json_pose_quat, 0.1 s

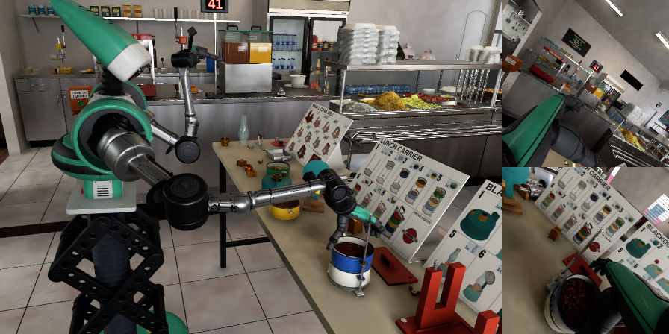R 610 -437 119, 2 4 -100, 96 26 3, 96, tips 15 -26 115, 21 119 115, 4 120 117, -13 121 113, -28 117 92. L 404 379 531, 90 40 -17, 36 -91 -21, 96, tips 15 12 123, 21 -106 124, 4 -106 125, -13 -107 122, -28 -104 102. Base. Camera 100 -1192 646, 27 90 -35, 96 -28 2
{"right": {"position": [0.610, -0.437, 0.119], "rotation": [0.005, -0.606, -0.795, -0.023], "gripper": 0.096, "thumb": [0.015, -0.026, 0.115], "index": [0.021, 0.119, 0.115], "middle": [0.004, 0.120, 0.117], "ring": [-0.013, 0.121, 0.113], "little": [-0.028, 0.117, 0.092]}, "left": {"position": [0.404, 0.379, 0.531], "rotation": [0.202, -0.760, -0.076, -0.613], "gripper": 0.096, "thumb": [0.015, 0.012, 0.123], "index": [0.021, -0.106, 0.124], "middle": [0.004, -0.106, 0.125], "ring": [-0.013, -0.107, 0.122], "little": [-0.028, -0.104, 0.102]}, "base": [0.000, 0.000, 0.000]}

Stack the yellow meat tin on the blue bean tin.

{"right": {"position": [0.610, -0.436, 0.160], "thumb": [0.015, -0.026, 0.114], "index": [0.021, 0.119, 0.116], "middle": [0.004, 0.120, 0.116], "ring": [-0.012, 0.121, 0.113]}, "left": {"position": [0.404, 0.380, 0.531]}}
